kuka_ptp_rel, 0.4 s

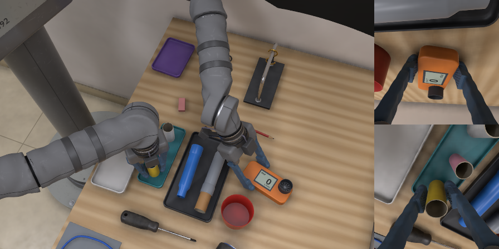R joints 81 21 -97 90 -127 95 -109, 530 -47 44, 0 0 -100, 50 87 0, 28. L joints 78 17 -99 63 76 -66 79, 753 113 24, 50 2 -87, -4 100 0, 61. Camera 864 -263 1014, -31 34 -89, 78 62 -4

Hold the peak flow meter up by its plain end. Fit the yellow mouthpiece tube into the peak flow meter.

R: PTP_REL {A1 7.06, A2 1.09, A3 3.54, A4 2.77, A5 2.84, A6 8.04, A7 11.07}
R: GRIP(22.3)
L: PTP_REL {A1 0.16, A2 0.06, A3 0.06, A4 0.15, A5 0.16, A6 -0.21, A7 0.03}
L: GRIP(51.0)
